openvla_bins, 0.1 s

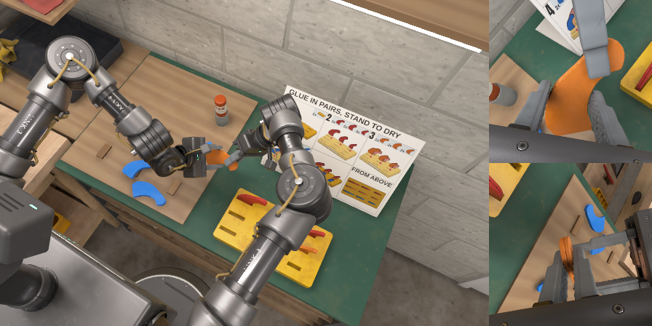R -40 -3 1045, -68 47 56, -62 2 -78, 9. L -80 -18 1063, 62 -3 78, 4 100 1, 45. Base. Camera 1116, 1 -44 -90

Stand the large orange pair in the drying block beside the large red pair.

128 128 128 128 128 128 18 128 128 128 127 128 128 146 128 128 128
